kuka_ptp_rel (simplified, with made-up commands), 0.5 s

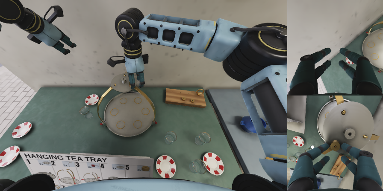R joints 107 7 -94 78 -74 92 -123, 463 36 301, 0 -1 -100, 97 24 0, 29, tips 18 -23 131, 19 23 131, -19 23 131, -19 -23 131. L joints 103 67 -79 103 77 -79 81, 579 327 409, 64 0 -77, -54 -71 -45, 21, tips 19 18 131, 19 -18 131, -19 -18 131, -19 18 131. Torso joints 682. Base. Head 0 52. Camera 129 2 635, 61 0 -79, 0 -100 0

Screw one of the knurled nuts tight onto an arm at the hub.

R: PTP_REL {A1 -0.08, A2 -0.04, A3 -0.02, A4 0.02, A5 -0.07, A6 -0.06, A7 0.06}
R: GRIP(14.0)
R: SET_thumb({thumb_x 0.0, thumb_y 5.9, thumb_z -0.8})
R: SET_index({index_x 0.0, index_y -6.1, index_z -0.9})
R: SET_middle({middle_x 0.0, middle_y -6.7, middle_z -0.9})
R: SET_ring({ring_x 0.0, ring_y 8.0, ring_z -1.5})
L: GRIP(20.7)
